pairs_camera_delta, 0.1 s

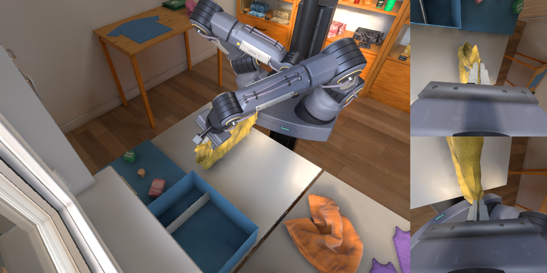R 204 -143 966, -29 37 89, -64 -76 11, 3. L -3 9 836, -28 37 89, -64 -76 11, 4. Base. Camera 814, -6 -69 -72

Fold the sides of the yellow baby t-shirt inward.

R: position x=+15 y=+23 z=+2 rotation rx=+0.2 ry=-0.2 rz=+0.3 grip=-2 | L: position x=+16 y=+24 z=+2 rotation rx=+0.5 ry=-0.5 rz=+0.4 grip=-2
